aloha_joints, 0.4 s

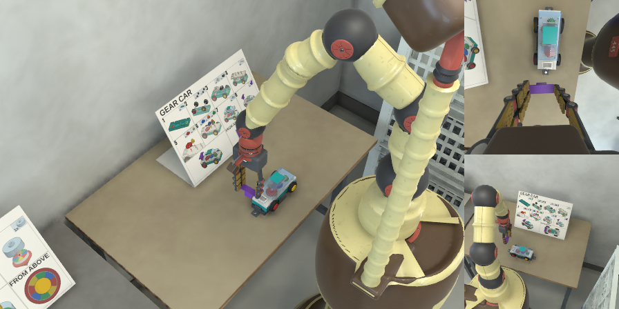R joints -15 2 40 112 2 26 99, 428 110 141, -1 1 -100, -100 -7 0, 54. Torso joints 279. Base. Camera -193 903 1446, 43 -50 -75, -76 -64 -1
[-0.258, 0.040, 0.693, 1.950, 0.033, 0.457, 1.732, 0.41, 0.279, 0.000, 0.000, 0.000]

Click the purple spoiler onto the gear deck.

[-0.158, 0.060, 0.752, 1.978, 0.006, 0.355, 1.729, 0.33, 0.279, 0.000, 0.000, 0.000]
